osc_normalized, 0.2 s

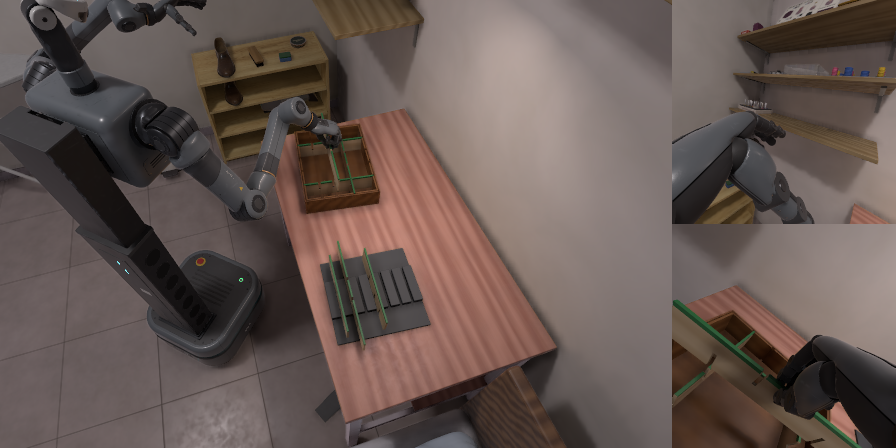R 512 -433 157, 2 -6 -100, 63 -78 6, 0, tips 16 40 123, 24 55 125, 6 54 124, -13 42 56. L 557 65 498, 40 -74 -54, -90 -21 -38, 96, tips 17 13 122, 29 -106 123, 6 -107 125, -18 -107 121. Base. Camera -440 -927 1187, 51 26 -82, 43 -90 -2

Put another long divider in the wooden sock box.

[0.012, 0.009, -0.029, 0.000, -0.004, -0.002, 1.00, 0.000, 0.000, 0.000, 0.000, 0.000, 0.000, 0.000, 0.000, 0.000, 0.000, 0.000, 0.000, 0.000, 0.000, 0.000, 0.000, 0.000, 0.000, -1.00, 0.000, 0.000, 0.000, 0.000, 0.000, 0.000, 0.000, 0.000, 0.000, 0.000, 0.000, 0.000, 0.000, 0.000, 0.000]
